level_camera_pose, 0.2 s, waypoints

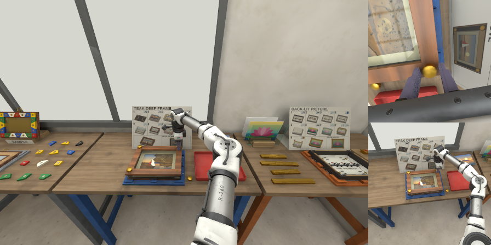R -34 545 628, 0 100 0, -7 0 100, 36. Base. Camera 616, 0 51 86, 100 0 0
R491636407500600500493500600036 B500500500

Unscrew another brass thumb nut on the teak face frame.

R491637407500600500547500589036
